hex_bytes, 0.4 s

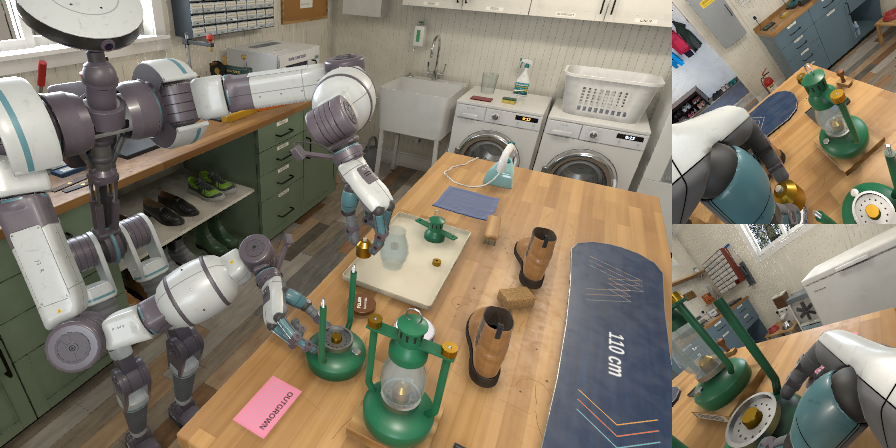R -13 718 733, 82 49 -30, -35 0 -94, 32, tips 27 23 153, 25 95 155, 9 54 91. L 80 494 780, 0 100 0, -77 0 64, 14, tips 21 -35 153, 23 -83 154, 9 -55 78. Base. Camera 772, 2 50 86, 100 -4 0

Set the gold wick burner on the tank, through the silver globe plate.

800800800800800800BA0800800800800800800800800800B3581DA1880A806610FFF800800800800800800800800800800800800
